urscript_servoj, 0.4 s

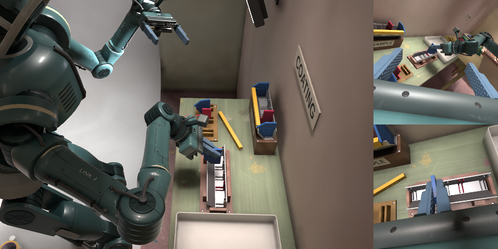R joints 83 47 -95 125 -146 87 95, 499 -189 120, 70 -16 -70, -22 -97 0, 5. L joints 25 24 11 116 -83 86 -14, 444 163 278, 29 -94 -16, -87 -33 36, 110. Torso joints 355. Base. Camera 295 -783 891, 14 68 -72, 98 -22 -1
servoj([1.4451, 0.8272, -1.6657, 2.1774, -2.5514, 1.5104, 1.6606]) # right
rq_move(243) # right
servoj([0.4428, 0.4161, 0.1841, 2.0167, -1.4508, 1.5046, -0.2373]) # left
rq_move(0) # left
set_torso([0.355])
set_base([0.000, 0.000, 0.0000])

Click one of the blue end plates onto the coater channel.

servoj([1.4235, 1.1424, -1.6481, 2.2443, -2.5593, 1.3352, 1.5231]) # right
rq_move(254) # right
